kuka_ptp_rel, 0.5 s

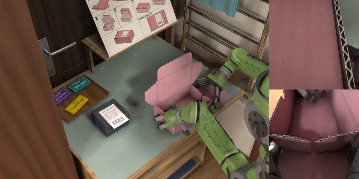R joints 10 -4 56 26 95 -110 20, 519 -57 33, 4 87 -50, 100 -4 1, 126, tips 18 -77 144, 18 75 145, -18 71 147, -18 -75 145. L joints -13 -29 44 83 3 -65 -56, 550 139 23, 70 5 -72, -1 100 5, 8, tips 19 18 128, 18 -5 127, -18 -6 127, -18 16 131. Torso joints 714. Base. Camera -138 783 1140, 57 -42 -71, -62 -78 -4

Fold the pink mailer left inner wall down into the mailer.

R: PTP_REL {A1 -0.47, A2 -0.71, A3 0.48, A4 0.47, A5 -0.32, A6 0.31, A7 0.11}
R: GRIP(121.3)
R: SET_thumb({thumb_x -0.9, thumb_y -4.5, thumb_z -1.6})
R: SET_index({index_x 0.0, index_y 3.1, index_z -0.7})
R: SET_middle({middle_x 0.0, middle_y 11.2, middle_z -1.0})
R: SET_ring({ring_x 0.0, ring_y -11.8, ring_z -1.9})
L: PTP_REL {A1 0.47, A2 0.41, A3 -0.85, A4 -0.79, A5 -0.28, A6 1.58, A7 -0.70}
L: GRIP(5.3)
